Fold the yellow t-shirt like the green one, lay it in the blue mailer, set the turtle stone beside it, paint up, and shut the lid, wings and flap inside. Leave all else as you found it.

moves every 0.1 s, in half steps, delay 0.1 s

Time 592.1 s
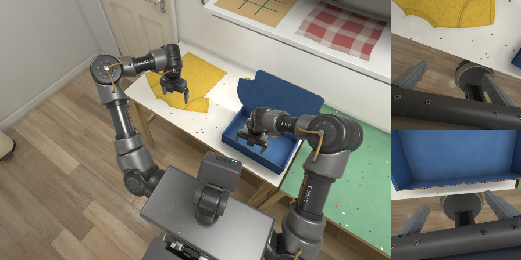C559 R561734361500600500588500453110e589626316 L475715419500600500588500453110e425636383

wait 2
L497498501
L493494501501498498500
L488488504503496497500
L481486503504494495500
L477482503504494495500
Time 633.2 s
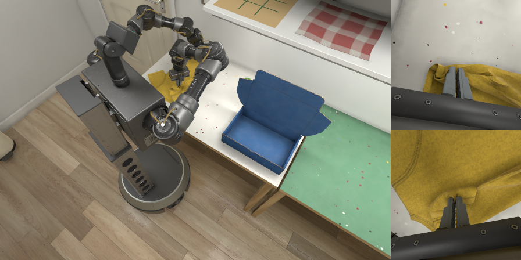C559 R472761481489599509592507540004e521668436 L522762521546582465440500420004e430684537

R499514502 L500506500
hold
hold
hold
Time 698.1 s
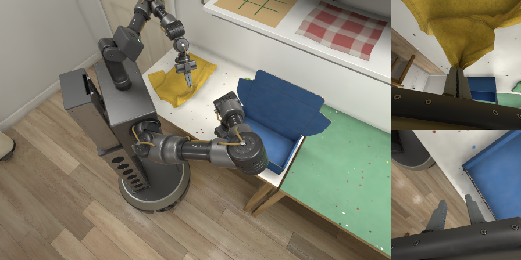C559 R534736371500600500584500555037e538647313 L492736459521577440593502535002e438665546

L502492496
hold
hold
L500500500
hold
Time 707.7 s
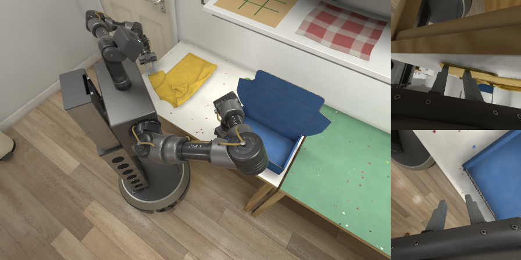C559 R534736371500600500584500555037e538647313 L429765510530557423593500536029e356692541

L502504501502500501500
L502504501502500501496
hold
hold
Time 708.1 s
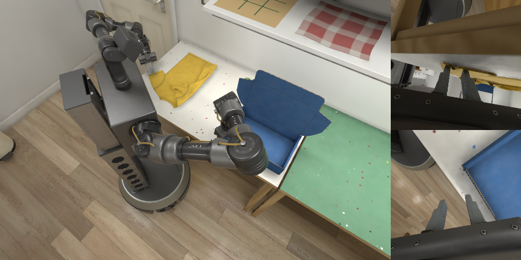C559 R534736371500600500584500555037e538647313 L429765510530557423593500536023e356692541

hold
L502504501502500501496
hold
hold
hold
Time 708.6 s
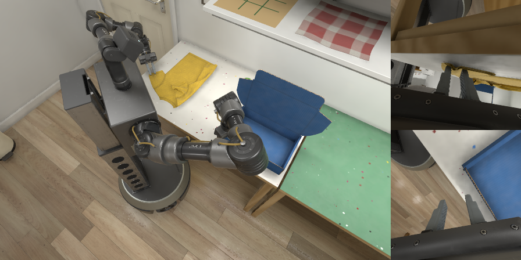C559 R534736371500600500584500555037e538647313 L429765510529557423593500536019e356692541

hold
hold
L502504501
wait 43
L502504501500500500496
hold
hold
L502504501
L502504501502500501496
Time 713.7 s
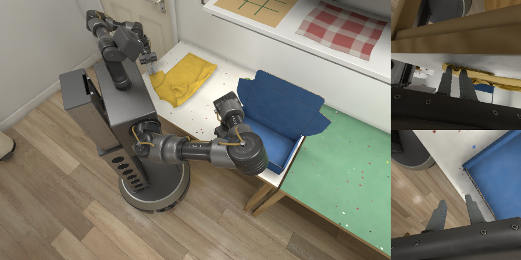C559 R534736371500600500584500555037e538647313 L429765510529557423593500536015e357692542

hold
L502504501
hold
L502504501502500501497
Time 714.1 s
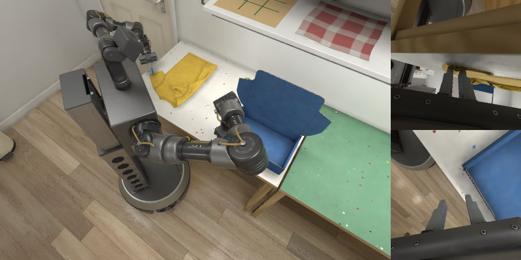C559 R534736371500600500584500555037e538647313 L429765510529557423594500535012e357692542

hold
L502504501
hold
L502504501500498500497
hold
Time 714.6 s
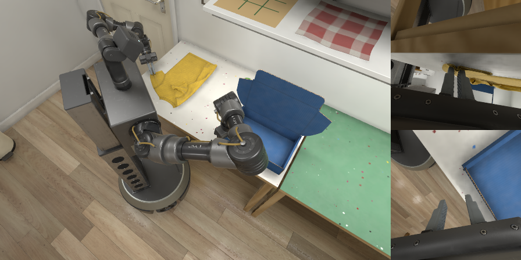C559 R534736371500600500584500555037e538647313 L430765510529557423594500535004e357692542

L501504503
L502504501502500501503
L502504501502500501495
hold
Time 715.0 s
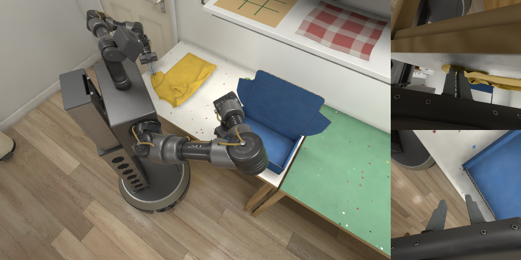C559 R534736371500600500584500555037e538647313 L430765510529557423593500536005e357692542

hold
hold
hold
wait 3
L502496501499498508500
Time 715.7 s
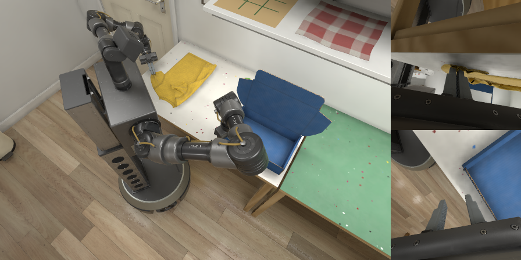C559 R534736371500600500584500555037e538647313 L430765510529557423593501536003e357692542

L502488501497496518500
L503482499495494522500
L503480497498494521500
L504478495500496522500
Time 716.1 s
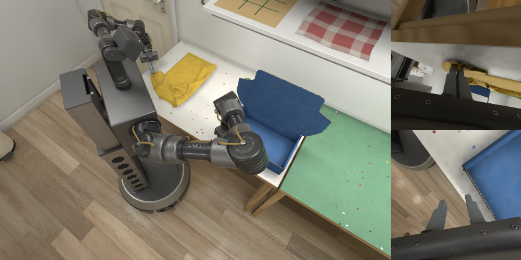C559 R534736371500600500584500555037e538647313 L431762510525559423591513539003e359691543

L504478495500496522500
L507476494502494522500
L509476493502494522500
L510474491504496521500
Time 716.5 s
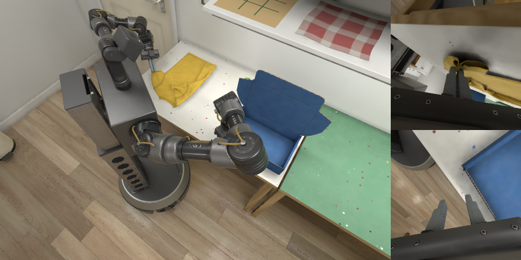C559 R534736371500600500584500555037e538647313 L432756509517563425585528543003e361691544

L513474490506496522500
L515474489506496522500
L517474485506496522500
L520474484508496523500
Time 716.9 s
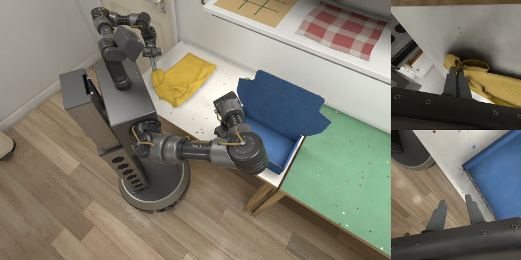C559 R534736371500600500584500555037e538647313 L435751506509569428579539547003e367690547

L520474482510496524500
L523476481510496524500
L526476480510496522500
L528476479510496522500
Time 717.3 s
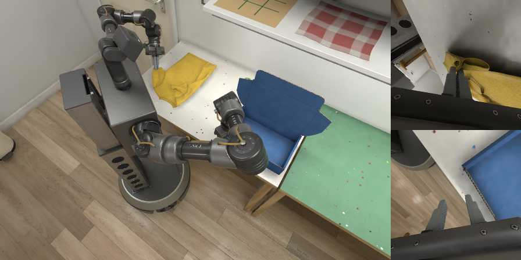C559 R534736371500600500584500555037e538647313 L440746502499575434570548553003e377689551

L529478477512496522500
L530480475512496522500
L532482474515498521500e582474517
L533484473515498521500
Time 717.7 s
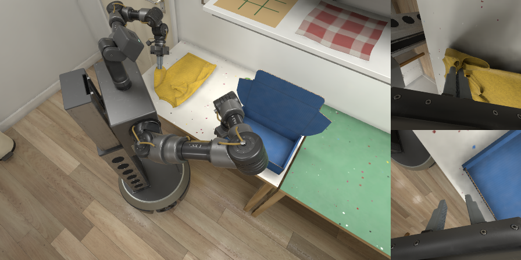C559 R534736371500600500584500555037e538647313 L446742498489580440562552559003e392685554

L536484471515496521500
L534488471516496520500e590462498
L536490471516496520500e592454493
L536492471518496520500e597452486
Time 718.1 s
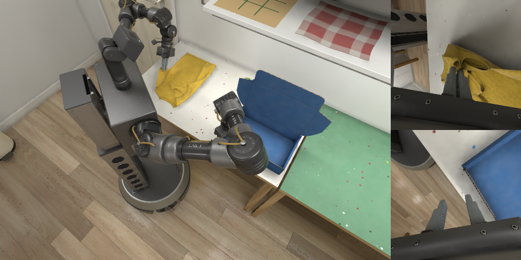C559 R534736371500600500584500555037e538647313 L453740492478584449552554566003e412677554

L536494471518496520500e597452480
L535498473518496518500e594450472
L535500473518496518500e592450467
L533502473519496517500e590454460
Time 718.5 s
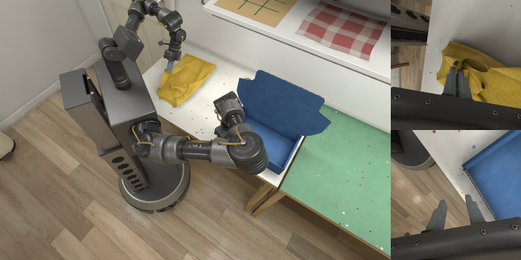C559 R534736371500600500584500555037e538647313 L460739487467586460543551574003e431667549

L533504473519496517500e588454454
L532506476519496517500e583458450
L531510478521494517500
L528512479520494515500
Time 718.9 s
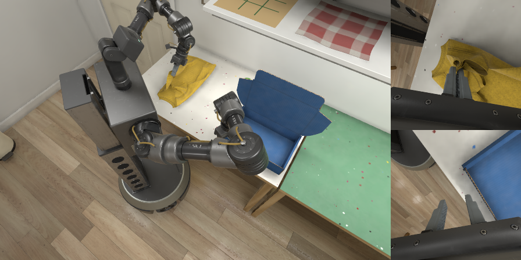C559 R534736371500600500584500555037e538647313 L467740482458586471534545583003e450659539

L526514478520496515500
L523514481520496515500e569484444
L520516482521494513500e565482438
L520518484521494513500e559488442
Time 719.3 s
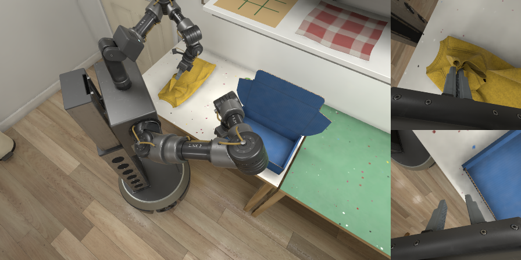C559 R534736371500600500584500555037e538647313 L472743478449584481527536590003e464657528

L519520486521494513500
L515520489520494510500
L513520490520494510500
L510520491520494510500e543504449
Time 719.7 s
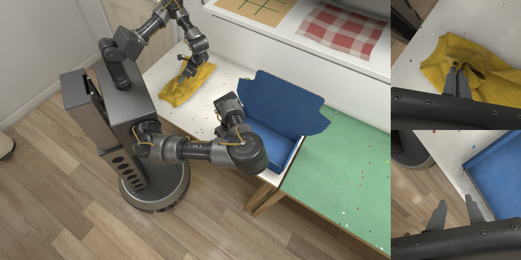C559 R534736371500600500584500555037e538647313 L476748475443581491520525595003e475658518

L510520491520494510500e541496443
L508520492518494508500e536502450
L506520496518494508500e530508458
L503520497518494508500e527516466
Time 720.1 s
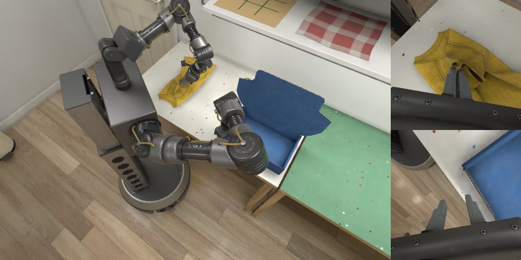C559 R534736371500600500584500555037e538647313 L478752474437577500514511598003e482659508

L503520497517494505500
L503518499517494505500
L500516500516494504500
L500510500
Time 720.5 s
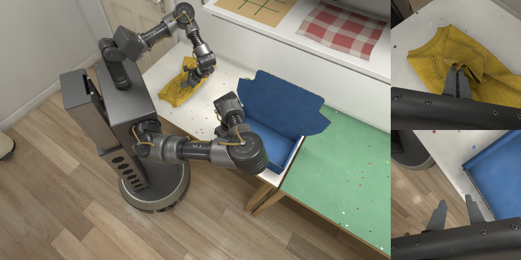C559 R534736371500600500584500555037e538647313 L478756473434575505510501600003e487662502

L500504500504498502500
hold
L498500499500500500500
hold
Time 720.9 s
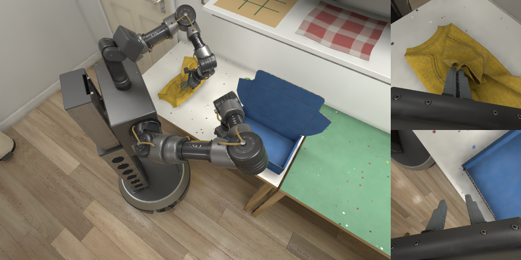C559 R534736371500600500584500555037e538647313 L478756473433574506509500600003e488663502

L500500500
hold
L503500497501500503500
L510502491501500507500e515498469
L514504488501500509500e518496456
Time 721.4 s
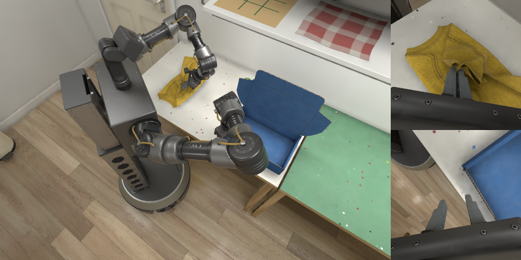C559 R534736371500600500584500555037e538647313 L479757472431572506509500600003e489663499

L515504489501500509510e518500456
L512502492501500507507e514502467
L509502495501500503517
L506502496
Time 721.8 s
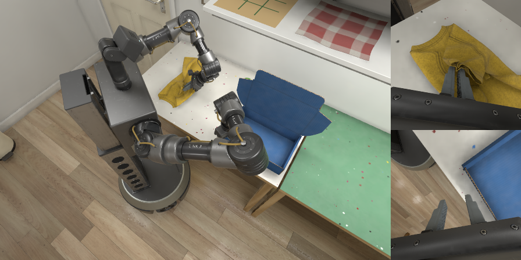C559 R534736371500600500584500555037e538647313 L481757471428569507509500600011e492663492

L508502497500500500517
L512498496
L514496497
L519488497498502495500
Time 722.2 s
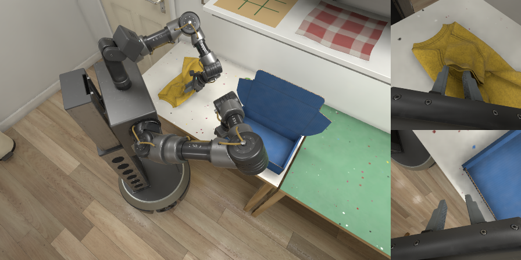C559 R534736371500600500584500555037e538647313 L484757470428569507509500600028e493663489

L521480496496504488500
L523474497494504484500
L524472499492506482503
L523474503492506482500
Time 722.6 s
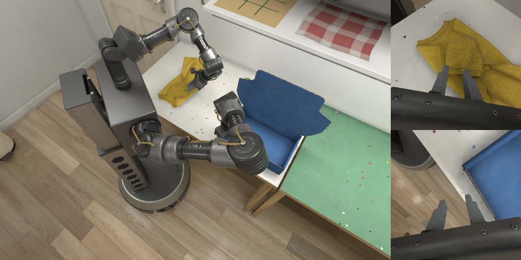C559 R534736371500600500584500555037e538647313 L489752470436577506512503599028e490657491

L517478507492508482500
L512482514491508481500
L507484520488510482500
L504486528486510481500
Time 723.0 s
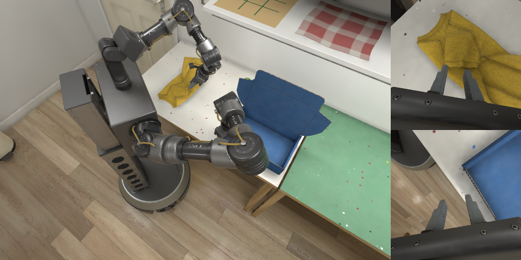C559 R534736371500600500584500555037e538647313 L491748472447585504519507598031e485651498

L502486531486512481500
L500486537486512481500
L500486541486512481500
L498488547487512479500e444496572
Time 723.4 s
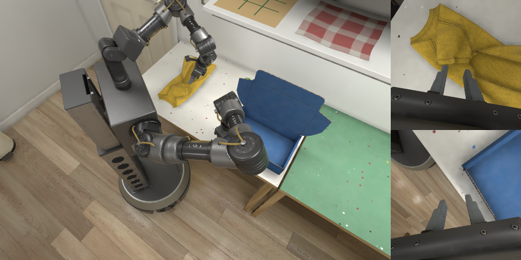C559 R534736371500600500584500555037e538647313 L492745479459591499529514595031e475647510

L495488550485512479500e438502576
L492490555484514480500
L491490557484514480500
L491492557487512479500e426512569
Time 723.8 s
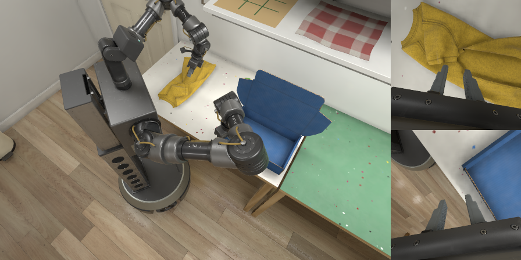C559 R534736371500600500584500555037e538647313 L490743492474596491541519589031e462646525

L492494555487512479500e423524572
L491496557485514479500
L492498555485514479500
L493500553487514479500
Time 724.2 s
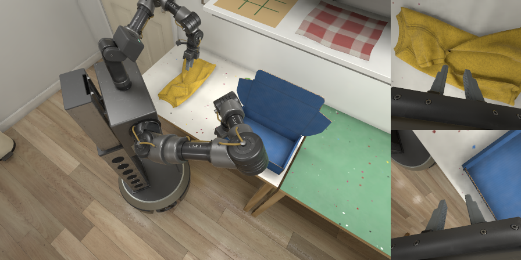C559 R534736371500600500584500555037e538647313 L488742503488598483553521583031e445651538

L494502552490512478500
L496502552490512478500e425538545
L494502552490512478500e427544541
L493506553490512478500e430538534
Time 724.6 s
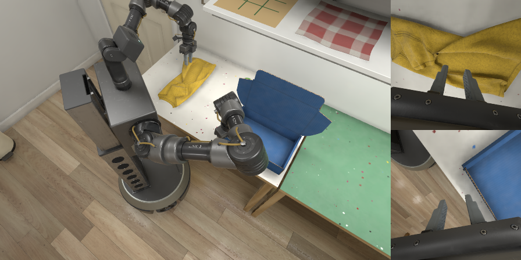C559 R534736371500600500584500555037e538648313 L487743514502597476563518576031e430658547

L493506553490512478500
L492506551489514480500
L492508551491512481500e439546522
L492508551491512481500
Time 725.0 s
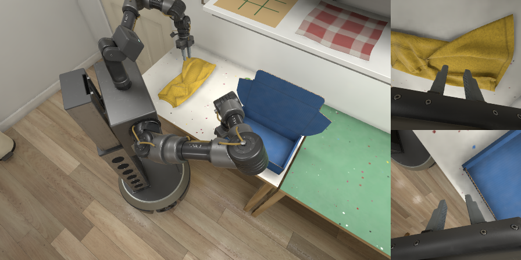C559 R534736371500600500584500555037e538647313 L486744524512594469571514569031e417666552

L489510552491510481500
L491510548491510481500
L491510544492510484500
L492510544494510484500
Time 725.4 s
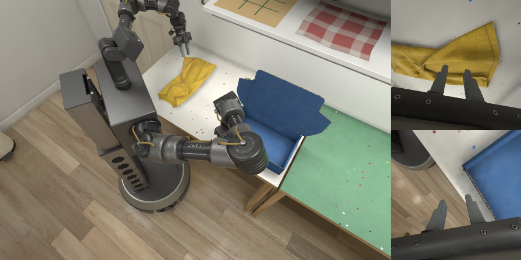C559 R534736371500600500584500555037e538647313 L484746534521590461577509563031e407672554

L493510543494510484500
L492512540494508484500
L491512537493508486500e483526504
L492510536494508489500e492522503
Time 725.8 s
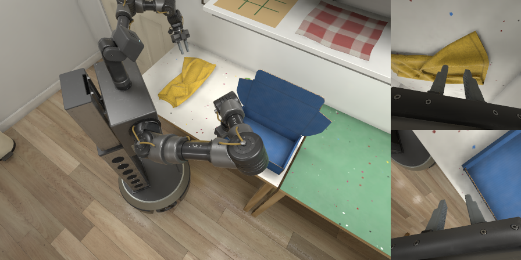C559 R534736371500600500584500555037e538647313 L482748542528585455582503557031e403677555

L493508532494506489500e493514501
L495506522497504492500
hold
hold
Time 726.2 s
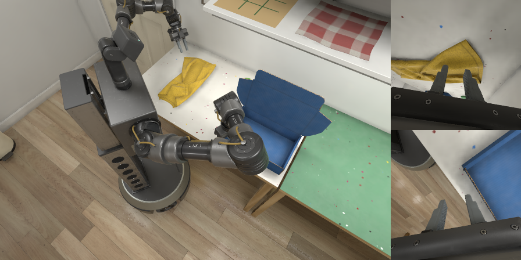C559 R534736371500600500584500555037e538647313 L481750547531582452584500554031e402678555

hold
hold
L502500501497500497500
L504500502492498494497
L504500502488496493500
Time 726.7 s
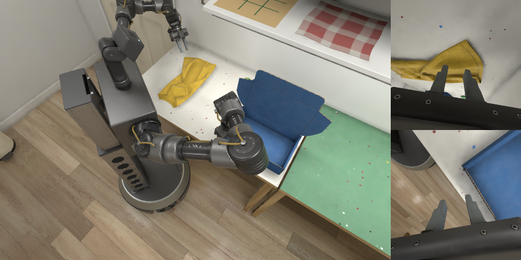C559 R534736371500600500584500555037e538647313 L481750547532581451584500554031e402679555

L504502502488496493500
L504504500487496490500
L504506500485496489500
L504508502486496488500
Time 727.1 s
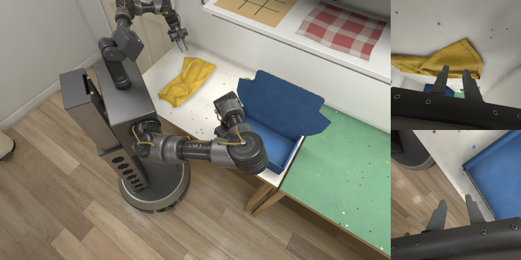C559 R534736371500600500584500555037e538647313 L482750547538574445582500557028e400682555

L504512502486496488500
L504516502483496489500
L504516500483496489500
L503520499483494489500
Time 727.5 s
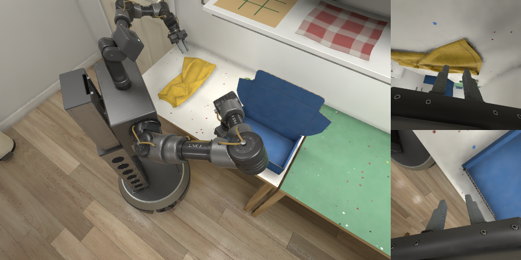C559 R534736371500600500584500555037e538647313 L483753547546562437581500559028e398686555

L503520499483494489500
L503522499487496490500
L503526499490498492500
L500534500493498495500
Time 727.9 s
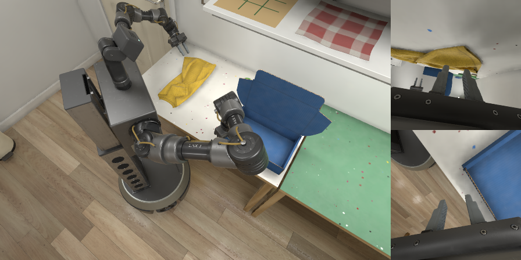C559 R534736371500600500584500555037e538647313 L484757547552554433579500561028e397691555

L498538499
L500528500
L500516500
L500510500
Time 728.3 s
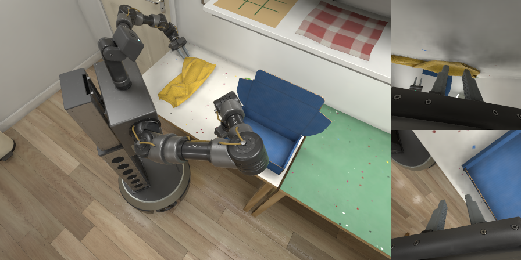C559 R534736371500600500584500555037e538647313 L484764547553551432579501562028e399693555

L501506498503500499497
L500504500502500501496
hold
L500504500499500502503
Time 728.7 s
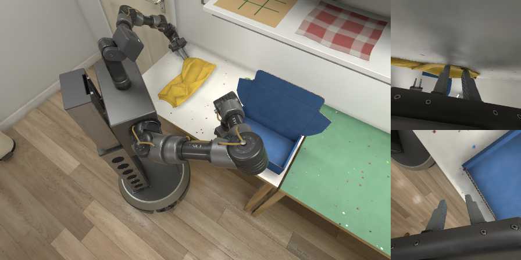C559 R534736371500600500584500555037e538647313 L484765547553551433579500562024e399694555

hold
hold
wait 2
L498504499500500500496
hold
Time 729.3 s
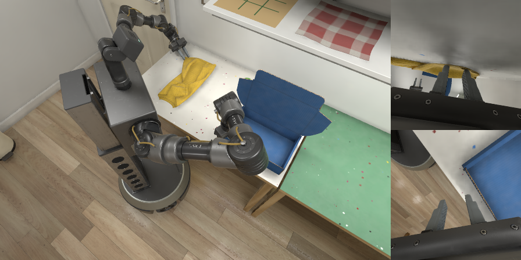C559 R534736371500600500584500555037e538647313 L484765547553551433579500562025e399694555

hold
hold
L500504500501500503496
hold
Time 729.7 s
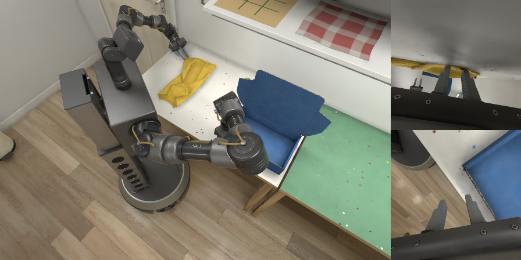C559 R534736371500600500584500555037e538647313 L484765547553551433579499562019e399694555

hold
hold
L498504499499500502496
hold
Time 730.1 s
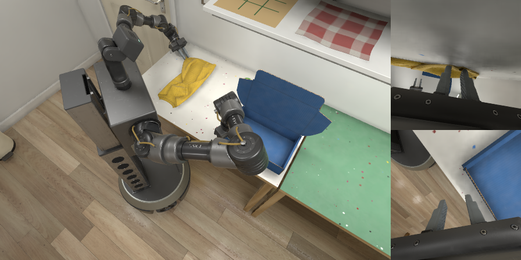C559 R534736371500600500584500555037e538647313 L484765547553551432579500562015e399694555

hold
hold
L498504499500500500496
hold
hold
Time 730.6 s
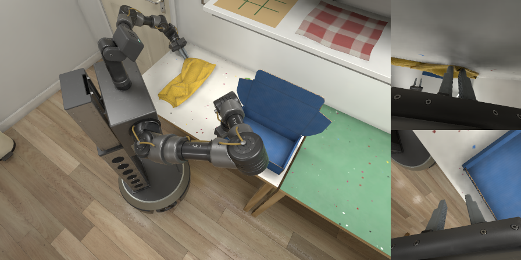C559 R534736371500600500584500555037e538647313 L484765547554551432579499562012e399694555

hold
L498504499501500503497
hold
hold
hold
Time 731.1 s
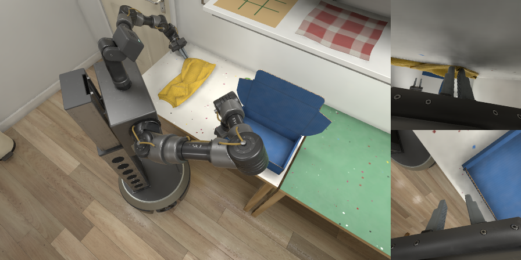C559 R534736371500600500584500555037e538647313 L484765547553551433579499562008e399694555

L498504499499500502497
hold
L498504499499500502505
hold
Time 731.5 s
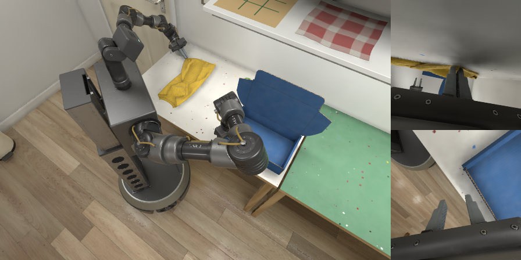C559 R534736371500600500584500555037e538647313 L484765547553551432579500562005e399694555

L498504499502500501495
hold
hold
hold
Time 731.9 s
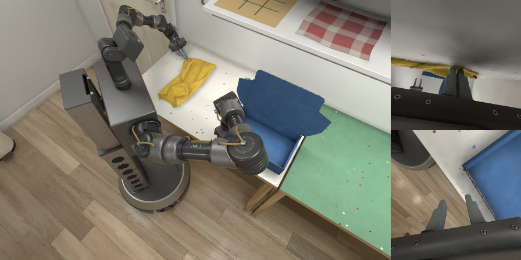C559 R534736371500600500584500555037e538647313 L484765547553551433579499562002e399694555

hold
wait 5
L502500501504498506500
L502498501507496509500
L504494502510494513500
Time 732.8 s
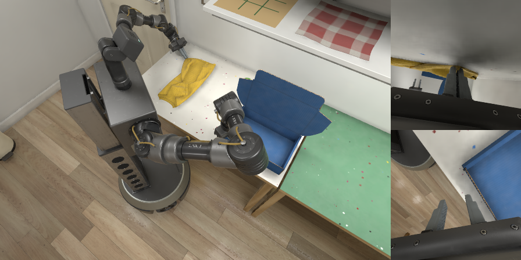C559 R534736371500600500584500555037e538647313 L484765547552555435577501563002e398693555

L504492502512494514500
L504488502514496514500
L506488502514496514500
L506488502515494517500
